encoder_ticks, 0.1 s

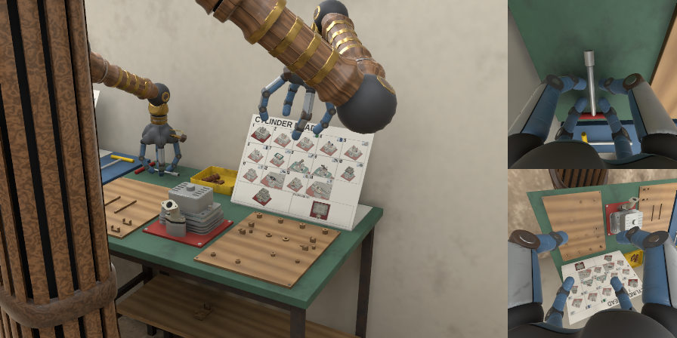R joints 47 50 -84 112 70 -100 4, 547 -70 361, -17 27 -95, 56 82 13, 124, tips 0 -72 179, 71 0 178, 0 72 178, -71 0 179. L joints 69 47 -91 49 52 -62 53, 583 646 10, 0 5 -100, -47 -88 -4, 39, tips 0 30 178, 29 0 179, 0 -29 179, -30 0 179. Torso joints 662. Base. Camera -496 -1126 807, 61 70 -36, 76 -65 0
2581,2611,1091,3324,2845,910,2093,124,0,-72,179,71,0,178,0,72,178,-71,0,179,2833,2584,1010,2607,2641,1339,2649,39,0,30,178,29,0,179,0,-29,179,-30,0,179,662,0,0,2048

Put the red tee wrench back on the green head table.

2582,2611,1091,3325,2845,910,2094,124,0,-72,179,71,0,178,0,72,178,-72,0,179,2870,2589,1003,2673,2624,1303,2671,40,0,31,179,30,0,179,0,-29,179,-29,0,179,662,0,0,2048
